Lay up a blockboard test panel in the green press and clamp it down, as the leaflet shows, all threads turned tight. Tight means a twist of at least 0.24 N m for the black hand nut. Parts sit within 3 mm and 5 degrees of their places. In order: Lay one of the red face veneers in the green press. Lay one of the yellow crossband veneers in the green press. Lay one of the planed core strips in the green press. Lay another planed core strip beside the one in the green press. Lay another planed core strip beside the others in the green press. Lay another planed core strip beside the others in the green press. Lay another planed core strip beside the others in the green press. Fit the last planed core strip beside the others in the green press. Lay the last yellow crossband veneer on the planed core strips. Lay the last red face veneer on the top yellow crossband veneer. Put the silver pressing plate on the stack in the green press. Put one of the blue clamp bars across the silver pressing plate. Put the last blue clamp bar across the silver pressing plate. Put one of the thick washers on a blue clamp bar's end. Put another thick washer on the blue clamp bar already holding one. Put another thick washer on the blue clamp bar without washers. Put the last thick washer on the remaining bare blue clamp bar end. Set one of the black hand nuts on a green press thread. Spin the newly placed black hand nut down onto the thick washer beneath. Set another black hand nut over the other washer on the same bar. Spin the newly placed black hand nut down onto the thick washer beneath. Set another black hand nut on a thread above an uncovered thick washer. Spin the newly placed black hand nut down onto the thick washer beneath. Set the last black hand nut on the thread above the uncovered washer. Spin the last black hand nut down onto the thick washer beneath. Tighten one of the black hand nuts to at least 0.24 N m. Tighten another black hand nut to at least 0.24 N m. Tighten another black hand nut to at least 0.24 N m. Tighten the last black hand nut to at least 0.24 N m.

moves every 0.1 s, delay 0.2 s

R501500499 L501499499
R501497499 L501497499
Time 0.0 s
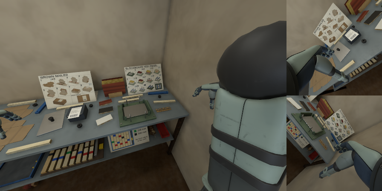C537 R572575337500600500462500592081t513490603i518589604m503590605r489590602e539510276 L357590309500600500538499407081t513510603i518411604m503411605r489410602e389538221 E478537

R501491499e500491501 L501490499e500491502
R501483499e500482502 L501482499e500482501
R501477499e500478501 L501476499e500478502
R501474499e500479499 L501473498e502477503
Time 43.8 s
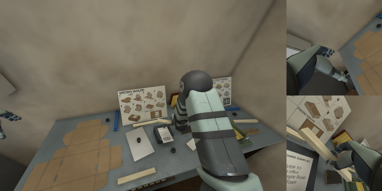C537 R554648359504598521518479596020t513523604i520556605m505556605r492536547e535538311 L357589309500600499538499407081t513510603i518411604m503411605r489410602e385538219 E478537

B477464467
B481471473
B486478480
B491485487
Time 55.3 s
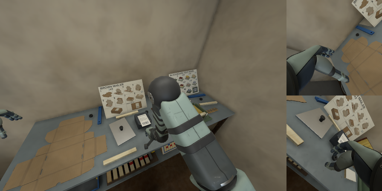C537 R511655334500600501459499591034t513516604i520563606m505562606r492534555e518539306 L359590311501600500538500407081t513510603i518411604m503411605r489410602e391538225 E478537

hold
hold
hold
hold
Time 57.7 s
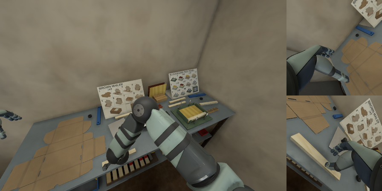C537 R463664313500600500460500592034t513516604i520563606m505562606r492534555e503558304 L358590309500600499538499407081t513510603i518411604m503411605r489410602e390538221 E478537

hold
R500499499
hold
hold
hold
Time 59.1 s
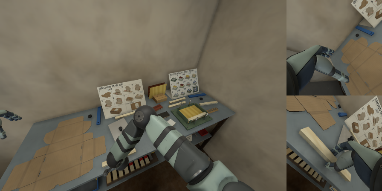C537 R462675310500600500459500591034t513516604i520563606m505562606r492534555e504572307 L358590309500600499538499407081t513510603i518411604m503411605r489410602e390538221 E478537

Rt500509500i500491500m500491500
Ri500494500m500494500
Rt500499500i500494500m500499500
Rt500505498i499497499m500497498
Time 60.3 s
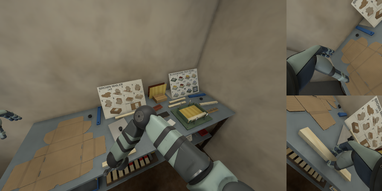C537 R462675310500600500459500591020t512522604i520554606m505555605r492534552e504572307 L358590309500600499538499407081t513510603i518411604m503411605r489410602e390538221 E478537

R502488499t503522493r500500498
R504477501
R515472506r500501498
R527472512
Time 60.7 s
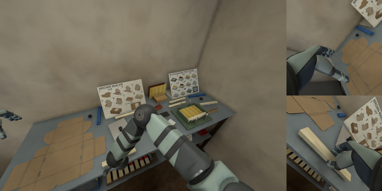C537 R462671310500600500459500591020t513522604i520554606m505555605r492534549e504570307 L358590309500600499538499407081t513510603i518411604m503411605r489410602e390538221 E478537

R538477518
R545483521
R547487523r500501499e553485517
R547488523500501500500e557489514
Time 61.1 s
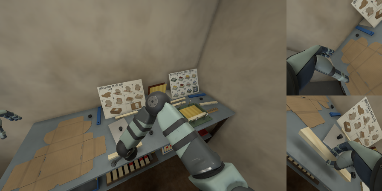C537 R475661317500600500459500591019t513523604i521555606m505555605r492535548e515558312 L358590309500600500538499407081t513510603i518411604m503411605r489410602e390538221 E478537

R548489522
R548489522
R548489520499500500500
R549489518499500501500
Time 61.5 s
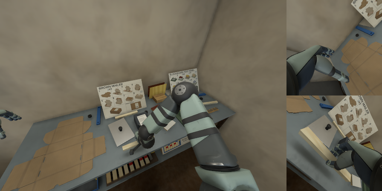C537 R496655327500600501460500592019t513523604i521555606m505555605r492536547e540552317 L358590309500600499538499407081t513510603i518411604m503411605r489410602e389538221 E478537

R551489515
R552490512e573507476
R553490507500501500500e571513468
R551491503
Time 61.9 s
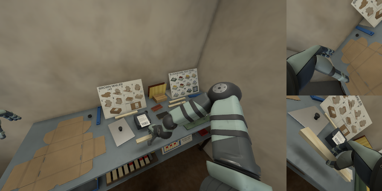C537 R518650336500600500460500592019t513523604i521555606m505555605r492536547e571550313 L358590309500600499538499407081t513510603i518411604m503411605r489410602e389538221 E478537

R538494501
R526496499500500500500
R522496499e528520476
R522496500e530532472
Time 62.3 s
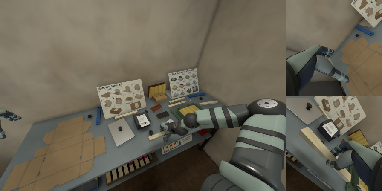C537 R536647338500600500461500592019t513523604i521555606m505555605r492536547e599556298 L357589309500600500538499407081t513510603i518411604m503411605r489410602e388538221 E478537

R521497499e528552471
R512498498500499501500e518560478
R512497498e508548481
R518497498500501499500e507533481
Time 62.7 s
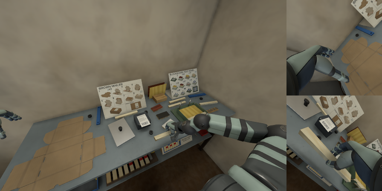C537 R545646338499600500461500592019t513523604i521555606m505555605r492536547e613573286 L358590309500600499538499407081t513510603i518411604m503411605r489410602e389538221 E478537

R519497498e504522484
R514496500e504514488
R513497499e502510490
R514497499e503509489
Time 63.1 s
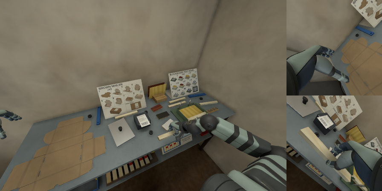C537 R551645338500600500461500592019t513523604i521555606m505555605r492536547e616591277 L357590309500600499538499407081t513510603i518411604m503411605r489410602e389538221 E478537

R518496499e502512487
R531494499e503517478
R545492499500501501500e505511470
R552492499e507500469
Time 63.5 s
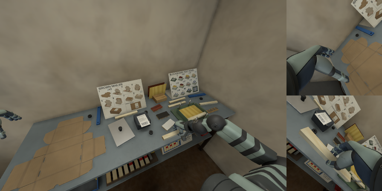C537 R559644338500600500461500592019t513523604i521555606m505555605r492536547e617597271 L357590309500600499538499407081t513510603i518411604m503411605r489410602e389538221 E478537

R553492499e505497476
R550491500e505494480
R544492500t501521493i498489496m500490496e504492487
R531494500e503493492
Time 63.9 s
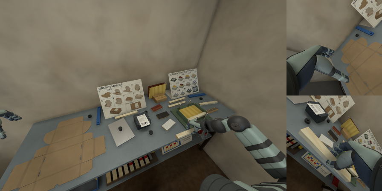C537 R582641338499600500463500593019t513523604i521555606m505555605r492536547e618600258 L357590309500600500538499407081t513510603i518411604m503411605r489410602e388538222 E478537

R519496500e502494495
R510498500501500499500e502493496
R505498499e501496498
R502499498e501497499
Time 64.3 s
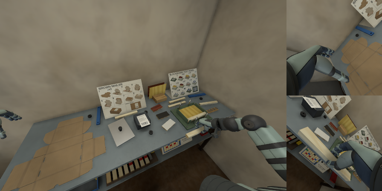C537 R595639338500600500462500593019t512523604i520554605m506555605r492536547e620597254 L357590309500600499538499407081t513510603i518411604m503411605r489410602e389538222 E478537

Re500499501
hold
hold
hold
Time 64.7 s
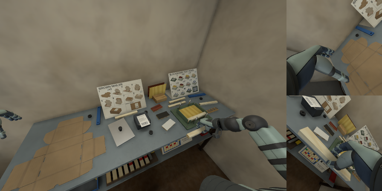C537 R596639338500600500462500593019t512523604i520554605m506555605r492536547e620596253 L357590309500600499538499407081t513510603i518411604m503411605r489410602e389538222 E478537

hold
R499499498
R498499498
hold
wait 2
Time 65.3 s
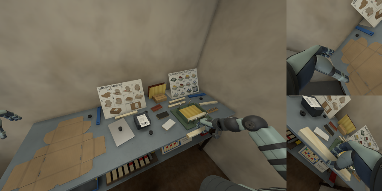C537 R595639338500600500462500593019t512523604i520554605m506555605r492536547e620596253 L357590309500600499538499407081t513510603i518411604m503411605r489410602e389538222 E478537

B503498500
B510492500
Rt503521493 B519484500
B528476500
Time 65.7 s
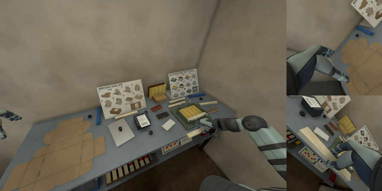C537 R595639338500600501462500593019t512523604i520554605m506555605r492536547e620596254 L357590310500600500538500407081t513510603i518411604m503411605r489410602e389538222 E478537

R502503505499500501500 B535469500
B541464500
B545461500
B547460500
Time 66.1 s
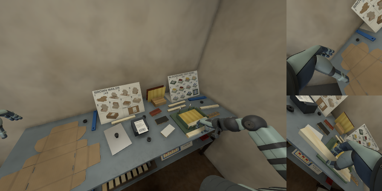C537 R595639338500600500462500593019t513523604i520554605m506555605r492536547e619596251 L358590310500600500538499407081t513510603i518411604m503411605r489410602e388538220 E478537

B547460500
B544462500
B540466500
B534471500
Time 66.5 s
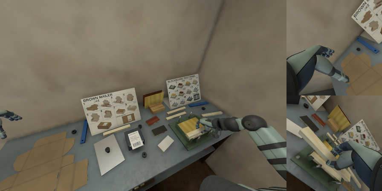C537 R595639338500600500462500593019t513523604i520554605m506555605r492536547e619596250 L357590309500600499538499407081t513510603i518411604m503411605r489410602e387538218 E478537

B526477500
R499497496 B518484500
B509493500
hold
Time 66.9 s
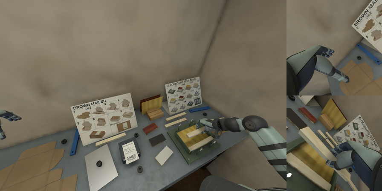C537 R595639337500600500462500593019t513523604i520554605m506555605r492536547e619596250 L357590308500600499538499407081t513510603i518411604m503411605r489410602e387538218 E478537

hold
hold
hold
hold
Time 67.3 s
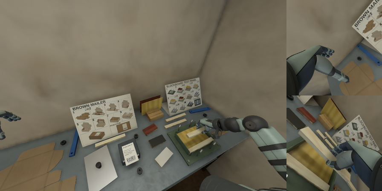C537 R595639338500600500462500593019t513523604i520554605m506555605r492536547e620596253 L357590309500600500538500407081t513510603i518411604m503411605r489410602e389538222 E478537

L501500501
hold
hold
hold
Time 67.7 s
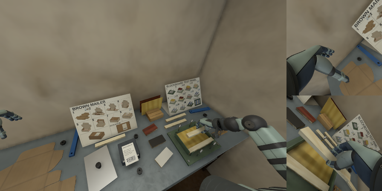C537 R595639338500600500462500593019t513523604i520554605m506555605r492536547e620596253 L357590309500600499538499407081t513510603i518411604m503411605r489410602e388538221 E478537

R500509498
R501520499
R501521500
R500515499
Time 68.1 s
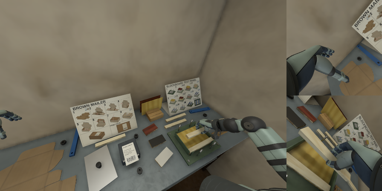C537 R595642338500600500462500593019t513523604i520554605m506555605r492536547e620596253 L357590309500600499538499407081t513510603i518411604m503411605r489410602e389538222 E478537

R500509498
R500504498
R500501498
R500500499
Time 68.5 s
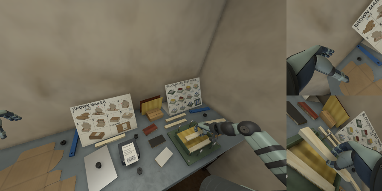C537 R595648338500600500462500593019t513523604i520554605m506555605r492536547e620597252 L357590309500600499538499407081t513510603i518411604m503411605r489410602e388538222 E478537

hold
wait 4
R501499499
hold
R500499499
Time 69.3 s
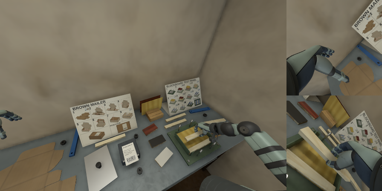C537 R596649338500600500462500593019t513523604i520554605m506555605r492536547e620598251 L357590309500600499538499407081t513510603i518411604m503411605r489410602e388538222 E478537

hold
hold
R501511499501500498500
R503523499502500497500
R503525498501500497500
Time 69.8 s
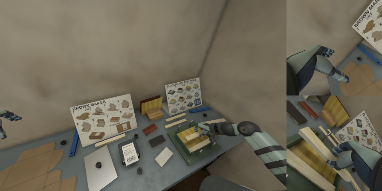C537 R596649338500600500462500593019t513523604i520554605m506555605r492536547e620598252 L357590309500600499538499407081t513510603i518411604m503411605r489410602e388538222 E478537

R503523498501500498500
R502519498
R501514499e498507500
R500512499
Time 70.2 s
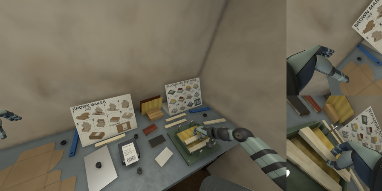C537 R597660337504600501462500593019t513523604i520554605m506555605r492536547e619599250 L357590309500600499538499407081t513510603i518411604m503411605r489410602e388538222 E478537

R500512499t502517495i499492498m499493498
R502510498t500506499i500497500m500498500
R501502499499500499500t500499500i500501500m500500499
R500498500493500497500m500500499
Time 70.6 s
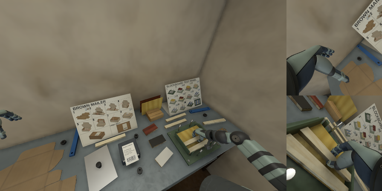C537 R597666337504600501462500593020t513522604i520555606m505555606r492536547e619602250 L357590309500600499538499407081t513510603i518411604m503411605r489410602e389538222 E478537

R499497501487500494500i500501500m500501500
R499497502484500493500t499500500i500501500m500501500
R499496502483500493500t500498500i500503500m500503500
R499496502483500493500t500495500i500505500m500505500r500499502
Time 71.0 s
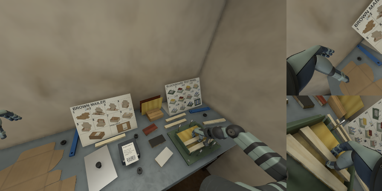C537 R597665338510599488463515592024t513520605i520556606m505556606r492536547e619597257 L357590309500600499538499407081t513510603i518411604m503411605r489410602e388538222 E478537

R499496501484501493500m500504500r500498505
R501497496490501496500t500499500r500498505
R503498491r500499505
R504498489r500500504
